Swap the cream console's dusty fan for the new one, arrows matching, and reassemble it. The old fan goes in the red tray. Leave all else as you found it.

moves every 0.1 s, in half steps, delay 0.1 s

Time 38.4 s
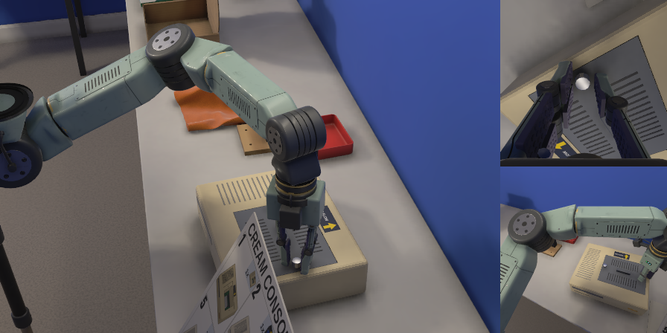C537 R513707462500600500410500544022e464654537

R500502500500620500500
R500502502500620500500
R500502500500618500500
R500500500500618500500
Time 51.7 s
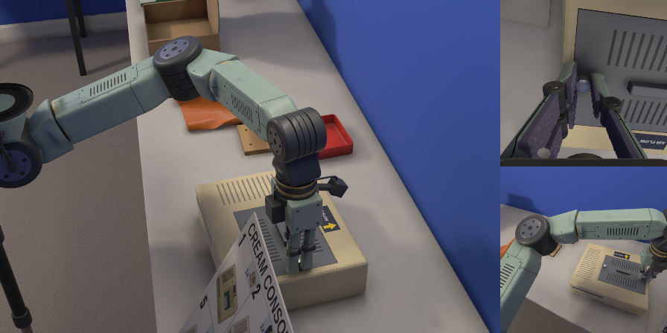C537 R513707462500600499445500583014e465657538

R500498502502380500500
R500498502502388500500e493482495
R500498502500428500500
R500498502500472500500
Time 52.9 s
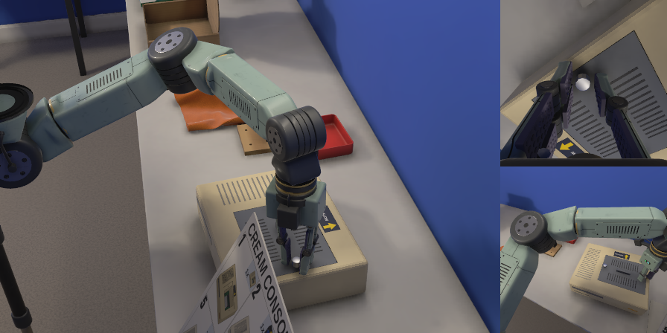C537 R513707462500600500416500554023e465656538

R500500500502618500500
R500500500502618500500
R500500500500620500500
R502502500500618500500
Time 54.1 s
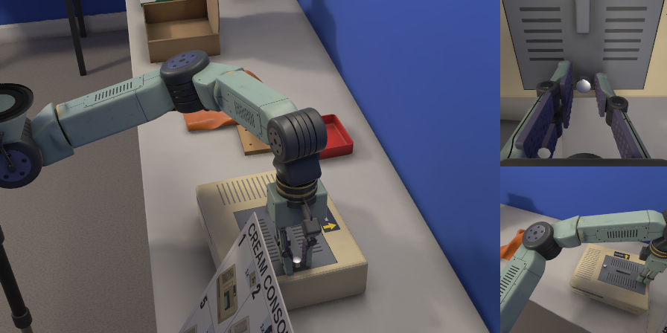C537 R514707462500600500600500509021e468666538

R500500498500460500500
R500498500500410500500e500494498
R500498500500386500500
R500498500500378500500
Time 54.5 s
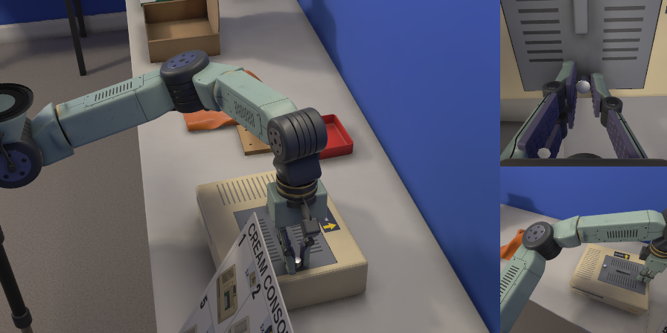C537 R513707462500600500590500543014e468665538

R500498500500378500500
R500498500500380500500
R500498500500382500500
R502498500500380500500
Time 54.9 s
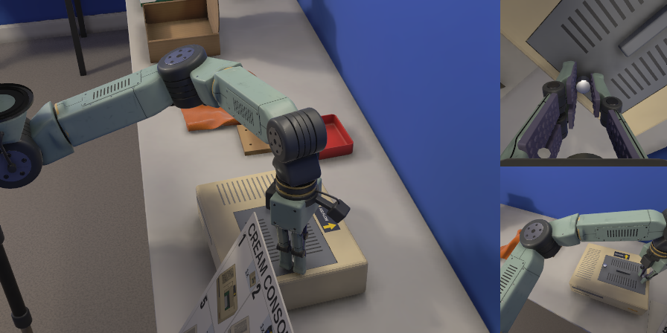C537 R513707462500600500526500596014e467661538

R502496502500380500500
R500496502502380500500
R500496502502380500500
R500496502502380500500e494482499
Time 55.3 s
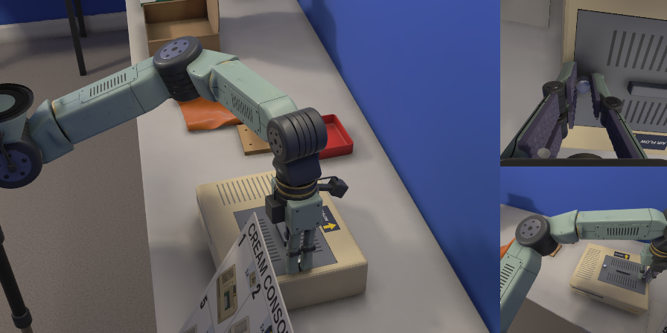C537 R513707462500600500446500584014e465657537

R500496502500378500500
R500496502502388500500
R500496502502428500500
R499496504502470500500
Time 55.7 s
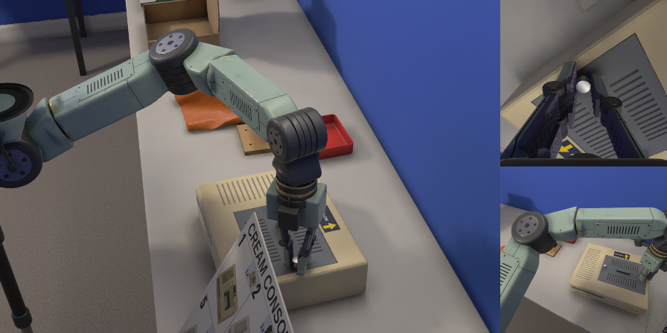C537 R513707461500600500402500519014e464654537

hold
hold
R498496502500502500510
R498496502500512500509
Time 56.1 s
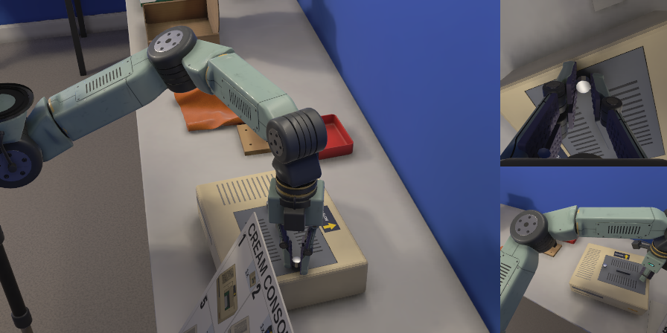C537 R513707461500600500401500513014e464653537

R500498502502550500500
R500502502502592500500
R500502500500612500500
R500502500500618500500
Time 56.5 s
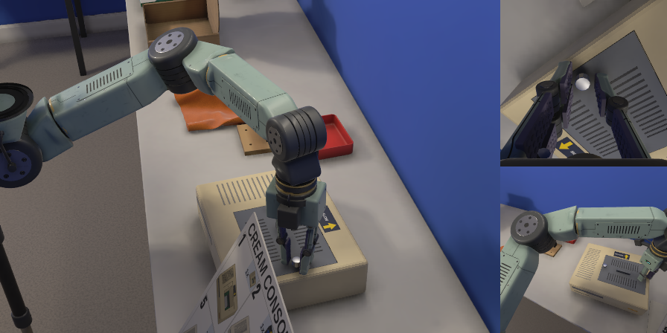C537 R513707462500600500416500554023e465656538

R500502500500618500500
R500502500500618500500
R502500500500618500500
R500500500500620500500
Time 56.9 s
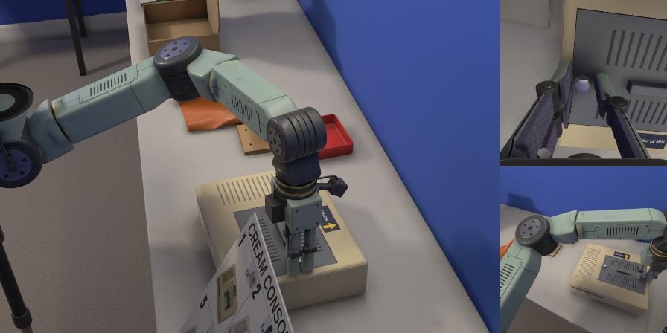C537 R513707462500600500484500599023e466660538

R500502500500618500500
R500502500500620500500
R500502500500620500500
R502500500500620500500
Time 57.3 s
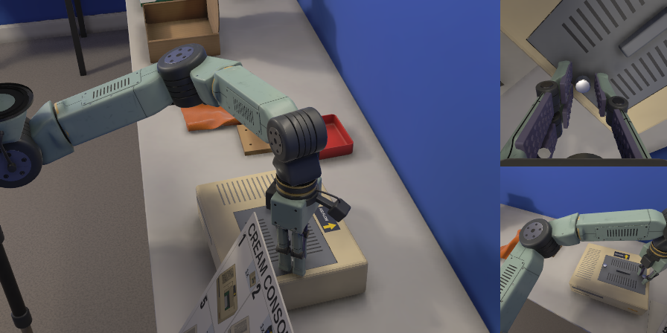C537 R513707462500600500563500577023e467664538

R500500500500616500500
R500500500500610500485
R500500498500574498500
R500500498500526500500
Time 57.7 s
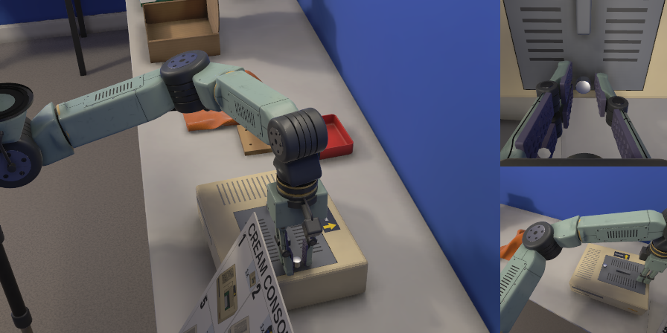C537 R514707462500600500600500509019e468666538

R500500500500460500500e500502500
R500498500500410500500
R500498500500386500500
R500498500500378500500
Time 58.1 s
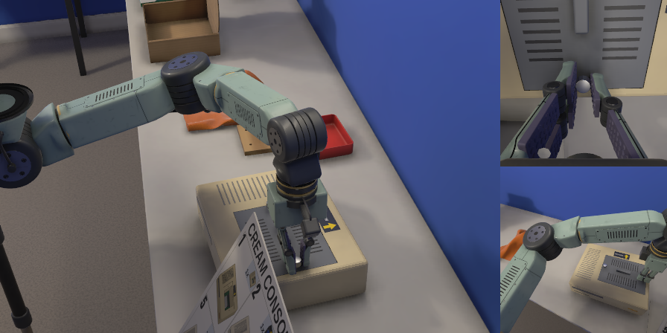C537 R513707462500600500590500543014e468665537

R500498500500380500500
R500498500500378500500
R500498500500382500500
R500498500500380500500
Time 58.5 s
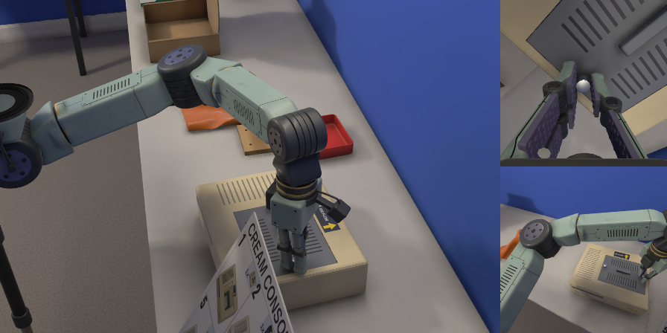C537 R513707462500600500527500596014e467661538

R500498500500380500500
R500496502500380500500e494484501
R500496502500378500500
R500496502502380500500
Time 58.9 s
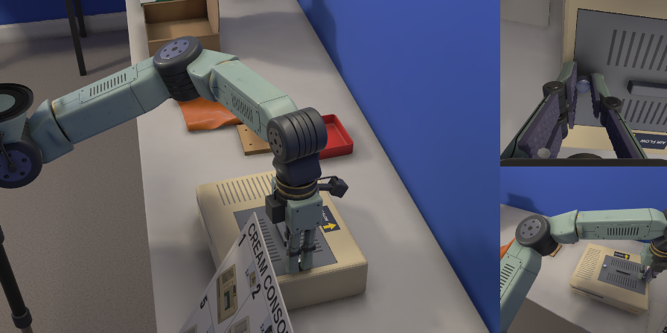C537 R513707462500600499445500583014e465658538

R500496502502382500500
R500496502502388500500
R500496502500426500500
R498496502500470500500
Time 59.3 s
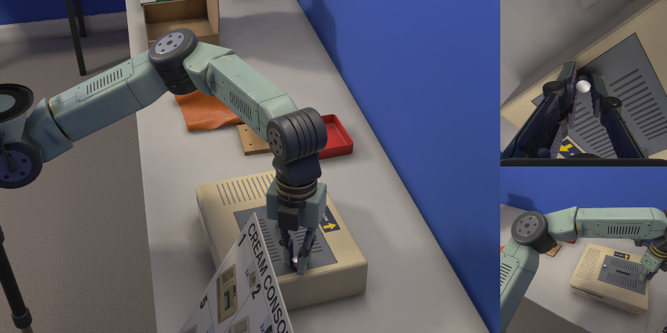C537 R513707461500600500402500519014e464653537

hold
hold
R498496502502504500510
R498496502502512500509
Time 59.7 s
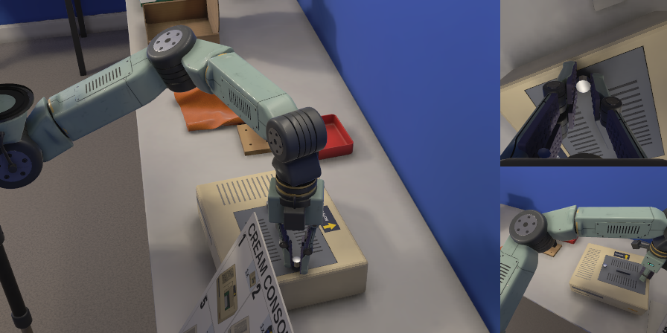C537 R513707461500600499401500512014e464653537

R500498502502550500500
R500502500500592500500
R500502500500614500500
R500500500500618500500
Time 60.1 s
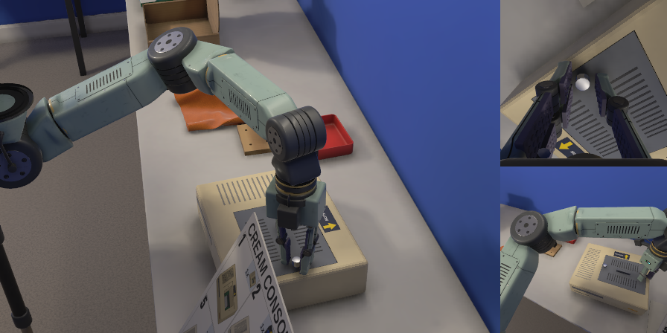C537 R513707462500600500410500544024e464655537

R500500500500616500500
R500502500500620500500
R502502500500618500500
R500502500502618500500
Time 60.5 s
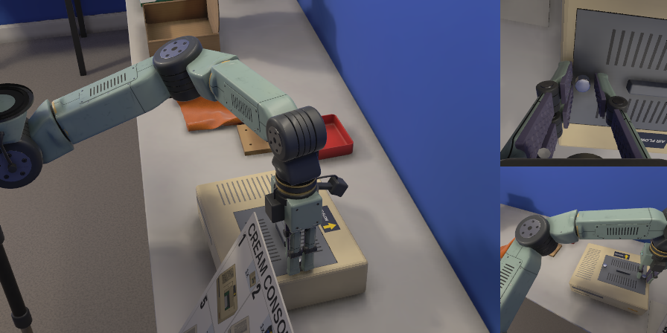C537 R513707462500600500484500599023e466660538

R500502500502618500500
R500500500500616500500
R500500500500618500500
R502500500500618500500e506522499
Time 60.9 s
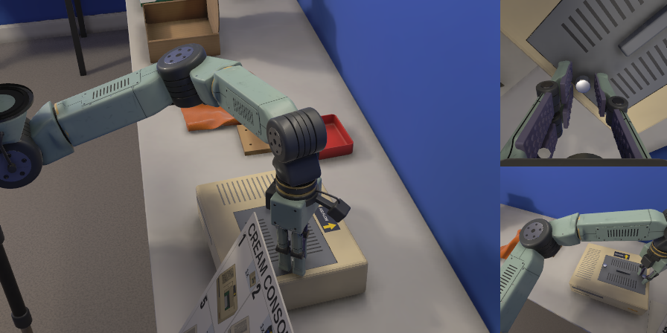C537 R513707462500600500563500577023e467663538

R500500500500616500500
R500502500500612500485
R500502498500576500500
R500500498500524500500e496486501
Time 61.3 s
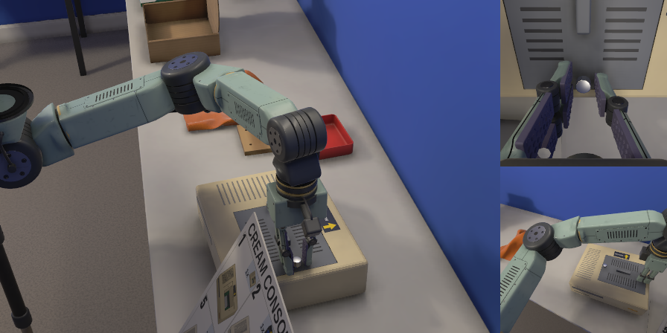C537 R513707462500600500600500509021e468667537

R500498500500460500500e492468501
R500498500500410500500
R500496502500384500500
R500496502500378500500
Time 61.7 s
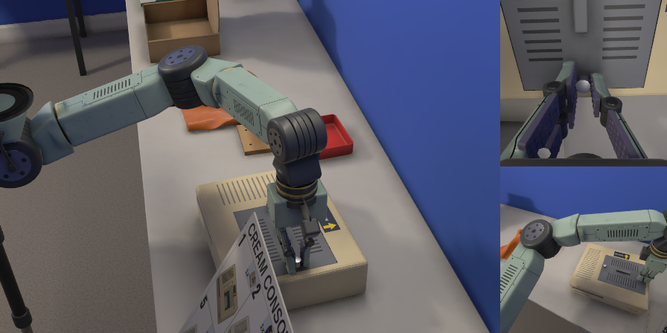C537 R514707462500600500590500543013e467661538

R500496500500380500500
R500496500500378500500e496490501
R500496500500382500500
R500496500500380500500
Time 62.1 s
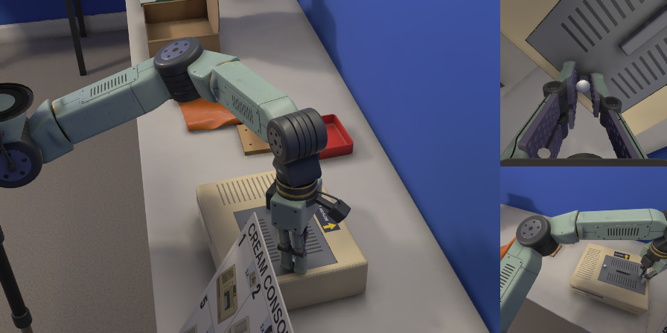C537 R513707462500600500527500596013e466659538

R500496500500380500500
R500496500500382500500
R500496500500378500500
R500494500500378500500e494484499
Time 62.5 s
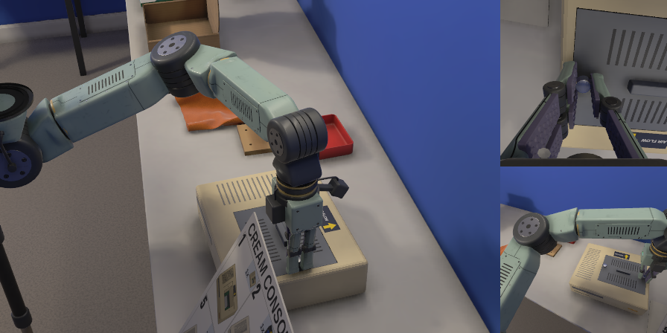C537 R513707462500600500445500584013e464654537

R500494500502380500500e496494499
R500494500502388500500e500508502
R500494502500426500500
hold
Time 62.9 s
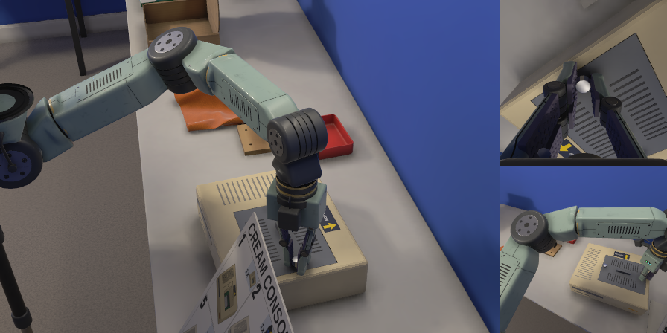C537 R513707462500600500402500518013e464655537

hold
hold
R498494502502502500510
R498494502502512498500
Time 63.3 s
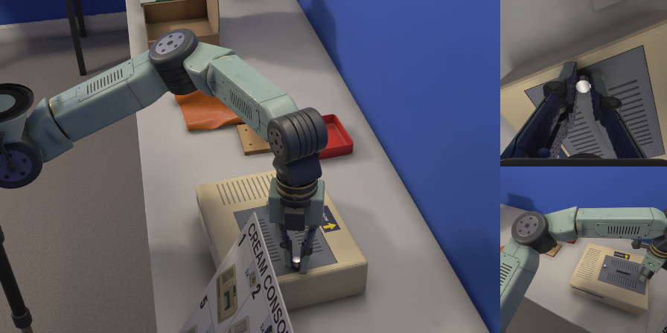C537 R513707462499600500401500513014e464655537

R500494502500550498500
R500502500500592500500
R500506500500614502500
R500502500500616500500
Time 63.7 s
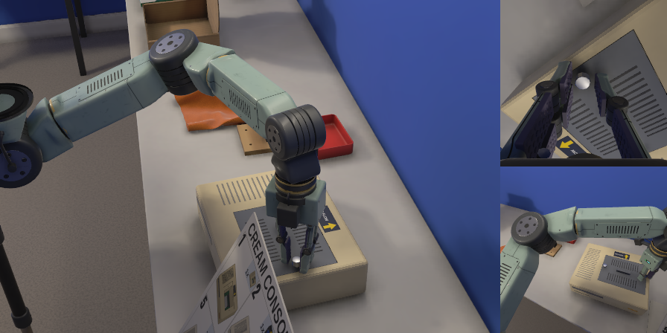C537 R513707462500600500415500553023e465657538

R500500500500620500500e510528500
R500502500500620500500
R500502500500620500500
R500500500500618500500
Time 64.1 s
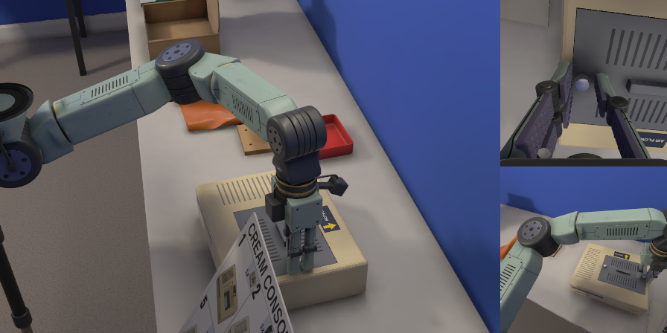C537 R513707462500600500484500599023e467662538

R500500500502618500500
R502502500500618500500
R500502500500618500500
R500502500500618500500
